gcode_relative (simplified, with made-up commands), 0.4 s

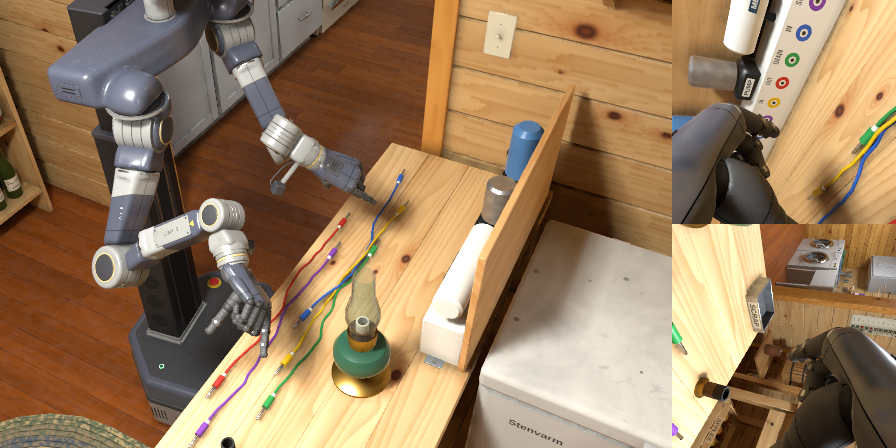R 419 -515 176, -10 -76 -64, 99 -13 -1, 72, tips 15 -12 123, 15 106 124, 6 43 74, -10 40 66, -21 39 60. L 485 -47 176, 9 52 -85, -98 18 1, 72, tips 15 12 123, 15 -106 124, 6 -43 74, -10 -40 66, -21 -39 60. Base. Camera 868 -1226 1235, -24 69 -68, 94 33 -1

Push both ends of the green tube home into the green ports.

T1 G91 G1 X-0.4 Y-0.3 Z0.1 A0.0 B0.0 C0.0 S71.4
T2 G91 G1 X-0.5 Y-0.4 Z0.2 A0.0 B0.0 C0.0 S71.6
M100 (base) 35.1 9.5 -0.4
